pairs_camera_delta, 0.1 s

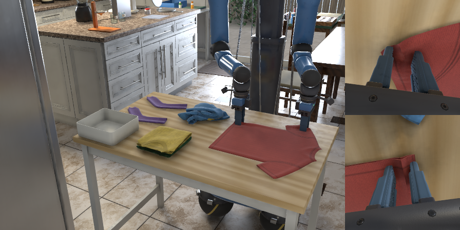R 308 27 1642, 3 91 41, 53 -36 77, 24. L 578 51 1567, 3 91 41, -53 36 -77, 30. Base. Camera 1505, -3 -91 -41

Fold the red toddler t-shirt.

R: position x=+0 y=+2 z=+1 rotation rx=+0.0 ry=+0.1 rz=-0.1 grip=-4 | L: position x=-1 y=+2 z=-1 rotation rx=+0.1 ry=+0.0 rz=+0.0 grip=-7 | base forward=+0 left=+0 turn_left=+0.0
